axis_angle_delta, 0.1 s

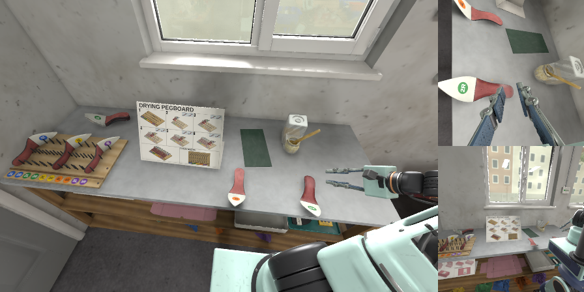R 407 -259 161, 51 44 -74, 81 5 59, 28. Base. Head 6 49. Camera -2 143 762, 66 7 -75, 10 -99 0

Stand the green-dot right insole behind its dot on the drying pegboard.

position: -5.7 -0.4 -2.9; rotation: 0.81 -0.56 0.18 11.3
base: 0.0 0.0 0.0
head: -0.2 -0.1
